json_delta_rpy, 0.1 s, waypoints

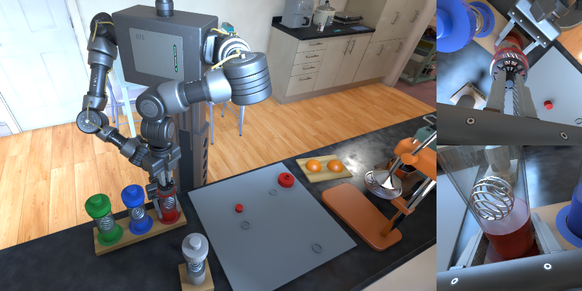R 479 198 42, 66 67 -34, 71 -70 0, 56. L 479 199 218, 0 0 -100, -95 31 0, 12. Base. Camera 945 514 835, -73 -22 -65, -34 94 5

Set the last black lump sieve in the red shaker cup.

{"right": {"position": {"x": 0.3, "y": 0.6, "z": 0.3}, "rotation": {"roll": 0.1, "pitch": 0.6, "yaw": -0.2}, "grip": 0.42}, "left": {"position": {"x": 0.2, "y": 0.1, "z": -4.2}, "grip": 0.07}}
